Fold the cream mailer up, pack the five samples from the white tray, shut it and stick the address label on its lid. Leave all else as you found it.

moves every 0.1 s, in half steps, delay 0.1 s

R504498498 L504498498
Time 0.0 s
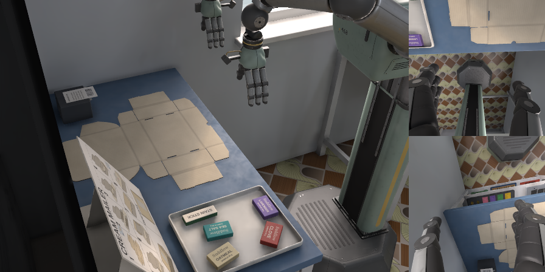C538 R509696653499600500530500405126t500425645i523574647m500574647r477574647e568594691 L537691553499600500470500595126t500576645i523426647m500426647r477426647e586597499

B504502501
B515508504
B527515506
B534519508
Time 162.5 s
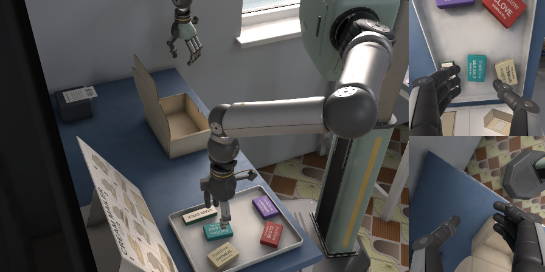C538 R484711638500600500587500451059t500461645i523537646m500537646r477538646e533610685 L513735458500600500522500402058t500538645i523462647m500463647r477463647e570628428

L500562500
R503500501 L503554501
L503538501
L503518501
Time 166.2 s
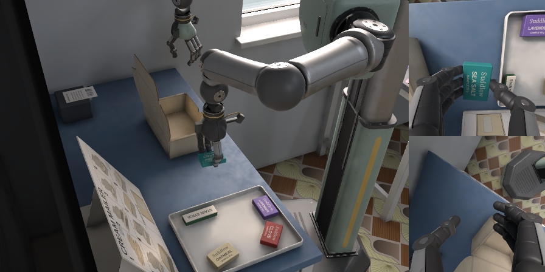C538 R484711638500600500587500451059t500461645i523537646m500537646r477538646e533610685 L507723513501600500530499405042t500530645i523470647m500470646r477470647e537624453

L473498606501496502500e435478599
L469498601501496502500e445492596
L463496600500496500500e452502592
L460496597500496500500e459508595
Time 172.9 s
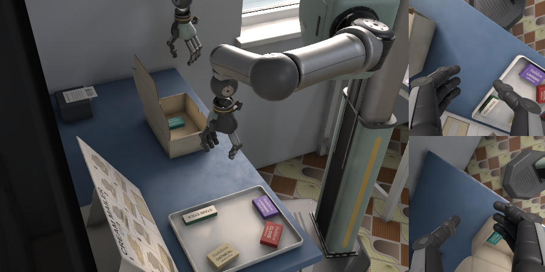C538 R484711638500600500587500451059t500461645i523537646m500537646r477538646e533610685 L518723510499600500578501437058t500539644i523462647m500463646r477463647e542621447

L556496406499482498500e585502426
L556494406500484500500e599508428
L556494406500484500500e610512431
L556494406500484500500e616514441
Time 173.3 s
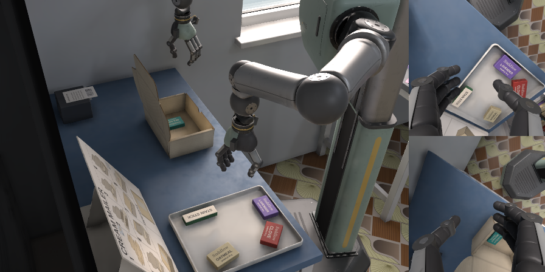C538 R484711638500600500587500451059t500461645i523537646m500537646r477538646e533610685 L530722489500600501585501447058t500539644i523462647m500463646r477463647e565623431

L555494404500484500500
L555496404499484498500
L555498404499482498500
L552504408498484501500
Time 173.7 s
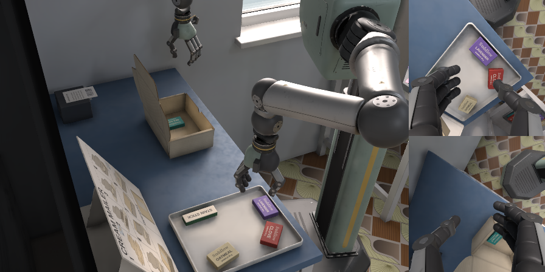C538 R484711638500600500587500451059t500461645i523537646m500537646r477538646e533610685 L542722468500600501591500459058t500539644i523462647m500463646r477463647e594629422

L544526421498484501500
L535546440499484498500
L520536466497490499500
hold
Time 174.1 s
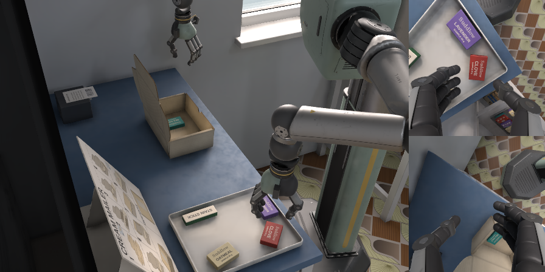C538 R484711638500600500587500451059t500461645i523537646m500537646r477538646e533610685 L550729454500600500595500468058t500539644i523462647m500463646r477463647e610634421

hold
hold
hold
L503498501
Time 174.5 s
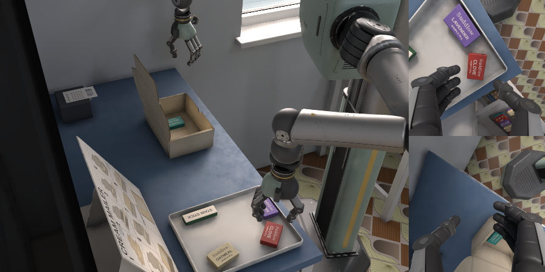C538 R484711638500600500587500451059t500461645i523537646m500537646r477538646e533610685 L550729454500600500595500468058t500539644i523462647m500463646r477463647e610634421

L501498502
L500498504
hold
hold
hold
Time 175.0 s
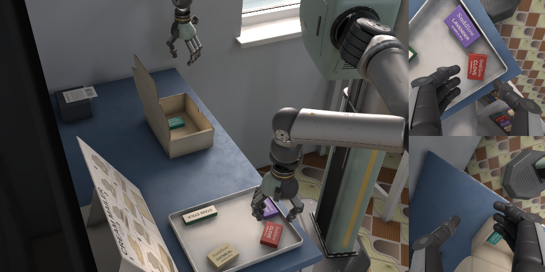C538 R484711638500600500587500451059t500461645i523537646m500537646r477538646e533610685 L550729455500600500595500468058t500539644i523462647m500463646r477463647e610634421

L504526498500504500500
L503556496500506500500
L503568496500508500500
L502562499501508502500
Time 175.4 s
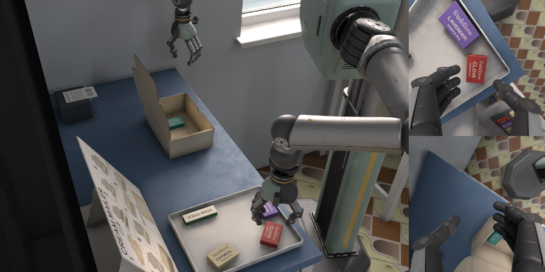C538 R484711638500600500587500451059t500461645i523537646m500537646r477538646e533610685 L550737454501600500594499465058t500539644i523462647m500463646r477463647e606634421

L503552501
L501536502
L501518502
hold
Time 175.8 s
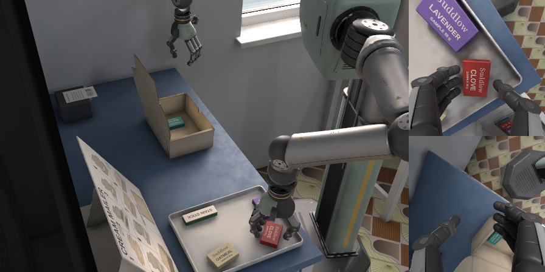C538 R484711638500600500587500451059t500461645i523537646m500537646r477538646e533610685 L550747454500600500593500462058t500539644i523462647m500463646r477463647e602635421

L503498501
Lt500498500i500502500m500502500r500502500
Lt500495500i500505500m500505500r500505500
Lt500492500i500509500m500509500r500509500
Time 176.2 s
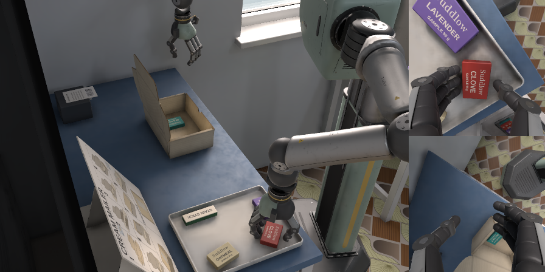C538 R484711638500600500587500451059t500461645i523537646m500537646r477538646e533610685 L550747454500600500593500462057t500538644i523463647m500463647r477463647e602635421

Li500506500m500506500r500502500
Lt500492499r500504499
Lt500501500r500502500
Lt500501500r500505500
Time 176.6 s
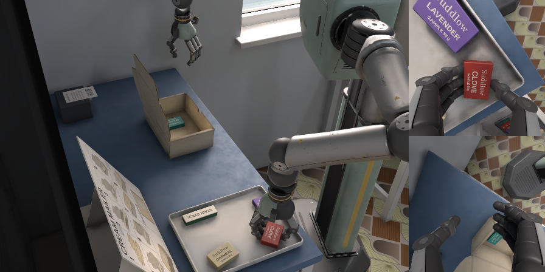C538 R484711638500600500587500451059t500461645i523537646m500537646r477538646e533610685 L550747454500600500593500462045t500532644i523469647m500469647r477469646e602635421

Lt500494499i500504499m500503499r500503499
L501494502t500480495i500510498m500510498r500508498
L502470499t500469489i500515496m500515496r500513496
L502444499t500468488i500517496m500517496r500515496
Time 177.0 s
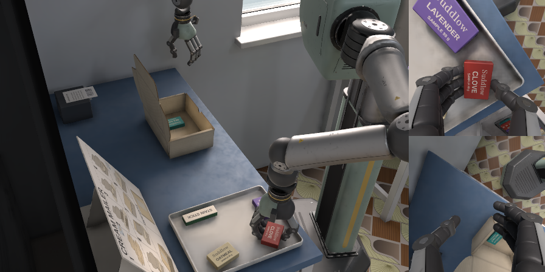C538 R484711638500600500587500451059t500461645i523537646m500537646r477538646e533610685 L550746454500600500593500462043t500531644i523470646m500470646r477470646e604635421

L503430501i500518496m500518496r500516496
L501432502
L503460501
L503486501t500471489
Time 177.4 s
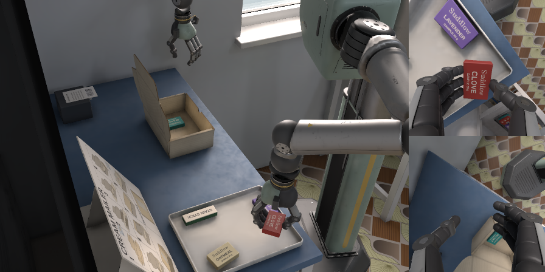C538 R485711638500600500587500451059t500461645i523537646m500537646r477538646e533610685 L550733454499600500593501463042t500530644i523470647m500470646r477470646e610634421

hold
hold
L494464515500508500500
L483432532500514500500t500472490i500516496m500516496r500515497
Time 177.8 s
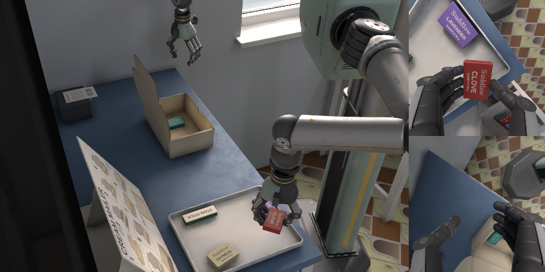C538 R484711638500600500587500451059t500461645i523537646m500537646r477538646e533610685 L550732454500600500593500462042t500530644i523470647m500470646r477470646e609634421

L468442558499516498500
L455472581499518498500
L450492591499518498500
L450498591500516500500t500473490
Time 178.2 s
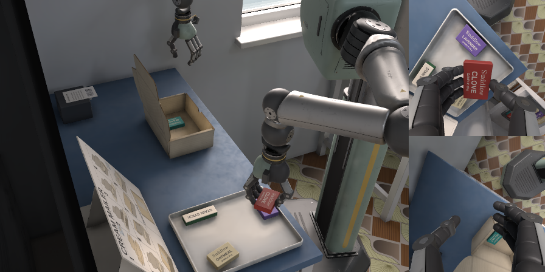C538 R484711638500600500587500451059t500461645i523537646m500537646r477538646e533610685 L541722468500600500587500450042t500530644i523470647m500470646r477470646e589629422

L452500592500516500500
L452502592500516500500e375482546
L450504593500516500500e379480554
L449502590501516502500e389482567
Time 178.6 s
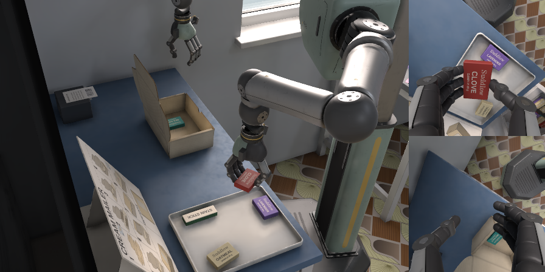C538 R484711638500600500587500451059t500461645i523537646m500537646r477538646e533610685 L530723488500600499580499440042t500530644i523470647m500470646r477470646e562626432

L449500590501516502500e400488571
L449498590500516500500e409494570
L450500591502516499500e415496578
L450498589501518502500
